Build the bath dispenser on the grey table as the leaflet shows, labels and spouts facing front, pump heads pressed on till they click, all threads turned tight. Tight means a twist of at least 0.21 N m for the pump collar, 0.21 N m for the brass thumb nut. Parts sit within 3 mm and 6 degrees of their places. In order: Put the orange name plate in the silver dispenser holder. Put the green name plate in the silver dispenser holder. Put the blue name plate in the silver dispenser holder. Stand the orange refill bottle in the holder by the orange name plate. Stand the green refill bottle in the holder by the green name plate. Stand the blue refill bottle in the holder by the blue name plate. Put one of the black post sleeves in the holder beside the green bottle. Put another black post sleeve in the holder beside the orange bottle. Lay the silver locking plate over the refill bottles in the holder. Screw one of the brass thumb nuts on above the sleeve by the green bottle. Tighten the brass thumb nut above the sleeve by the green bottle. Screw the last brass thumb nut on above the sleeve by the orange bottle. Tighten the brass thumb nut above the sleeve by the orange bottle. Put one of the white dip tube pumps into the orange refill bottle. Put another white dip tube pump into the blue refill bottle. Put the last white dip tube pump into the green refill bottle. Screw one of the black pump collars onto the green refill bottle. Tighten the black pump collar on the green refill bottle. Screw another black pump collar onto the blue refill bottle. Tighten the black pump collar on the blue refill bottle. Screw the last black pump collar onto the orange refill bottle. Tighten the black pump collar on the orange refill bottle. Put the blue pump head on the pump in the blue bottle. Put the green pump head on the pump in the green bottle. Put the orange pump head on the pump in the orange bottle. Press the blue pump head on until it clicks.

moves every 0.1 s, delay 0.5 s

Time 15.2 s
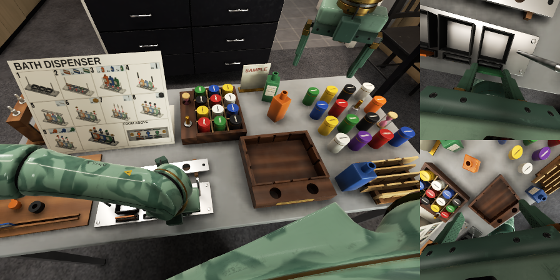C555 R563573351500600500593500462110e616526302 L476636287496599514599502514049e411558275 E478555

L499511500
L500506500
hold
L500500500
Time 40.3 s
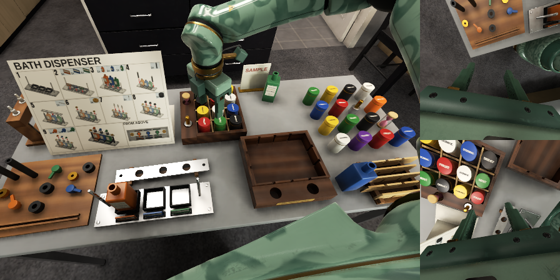C555 R500603349506600506567501426059e563521330 L369572271499600500593501463060e366527200 E478555

R550503547507486496500e523516495
R550504547507486496500
R549506547507486496500
R546506545507487497500
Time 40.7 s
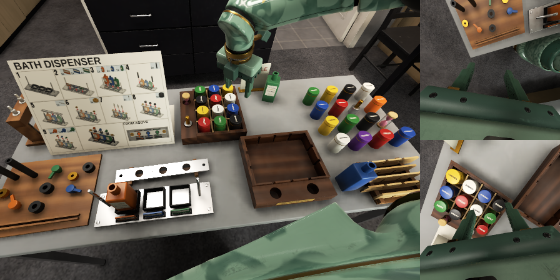C555 R520604369510598515581501441059e574521329 L369572271499600500593501463060e366527200 E478555

R538508536506489498500
R528508525505492498500
R514505513504496499500
R504502505
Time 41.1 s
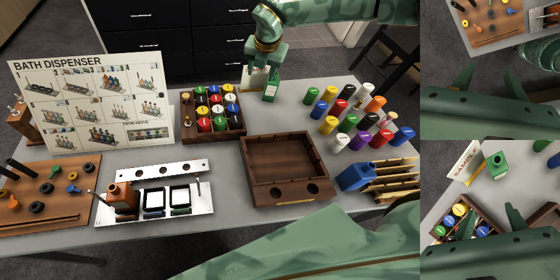C555 R540605389511596526591501459059e583527327 L369572271499600500593501463060e366527200 E478555

hold
R500500500500500500500
hold
hold
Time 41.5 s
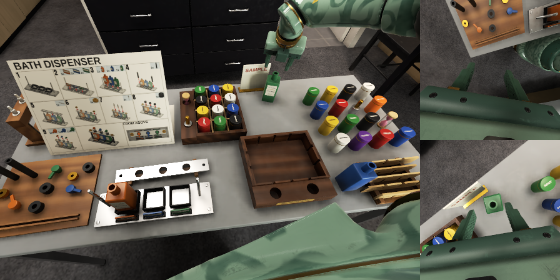C555 R556608404509593535596501474059e586532326 L369572271499600500593501463060e366527200 E478555

R500510499500499500540
R500521499500499500540
R500525499500499500527
R500522500
